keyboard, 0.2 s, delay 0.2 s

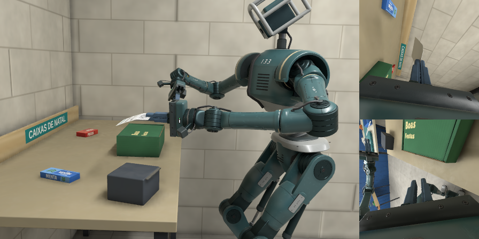R -13 216 1516, -3 66 -75, -37 69 63, 12. L -91 183 1044, -96 2 28, -5 -99 -10, 0. Base. Camera 388, 0 18 98, 100 -2 0

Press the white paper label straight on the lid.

R> a27 w1 i4 q3 j7 x3 L> a3 r2 w45 k1 q1 l3
